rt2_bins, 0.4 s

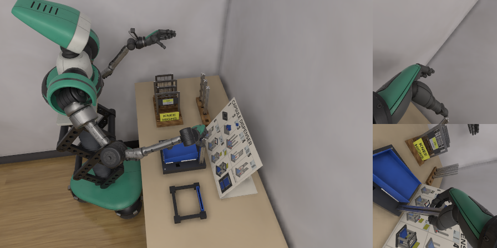R 572 -368 198, 52 -5 -85, 7 100 -2, 18, tips 14 28 124, 24 61 126, 7 62 126, -10 43 55, -22 42 50. L 499 252 374, 80 -59 -5, -58 -76 -29, 96, tips 15 12 123, 21 -106 124, 4 -106 125, -13 -107 122, -28 -104 102. Base. Camera 332 -1114 1209, 14 65 -75, 98 -18 3

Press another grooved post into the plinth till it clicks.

0 128 128 137 128 128 128 173 128 124 128 128 136 128 128 134 128 128 126 130 128 127 130 128 128 128 128 128 128 0 128 128 128 128 128 128 128 128 128 128 128 128 128 128 128 128 128 128
